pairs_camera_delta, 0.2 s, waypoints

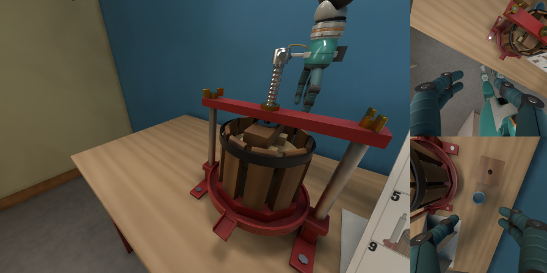R 272 -92 402, 0 89 46, 41 -42 81, 71, tips 0 -45 146, 12 44 147, -12 44 147. L -120 -162 141, 1 88 47, 97 11 -21, 54, tips 0 36 145, 12 -35 147, -12 -35 146. Base. Head 0 28. Camera 345, 0 -88 -47

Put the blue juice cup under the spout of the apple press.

R: position x=-7 y=+53 z=+32 rotation rx=+0.6 ry=+0.9 rz=+0.4 grip=-1 thumb thumb_x=+0 thumb_y=+0 thumb_z=+0 index index_x=+0 index_y=+0 index_z=+0 middle middle_x=+0 middle_y=+0 middle_z=+0 | L: position x=+0 y=+0 z=+0 rotation rx=-0.5 ry=-0.3 rz=+0.4 grip=+1 thumb thumb_x=+0 thumb_y=+1 thumb_z=+0 index index_x=+0 index_y=+0 index_z=+0 middle middle_x=+0 middle_y=+0 middle_z=+0 | base forward=+0 left=+0 turn_left=+0.0 | head pan=+0.1 tilt=-0.4
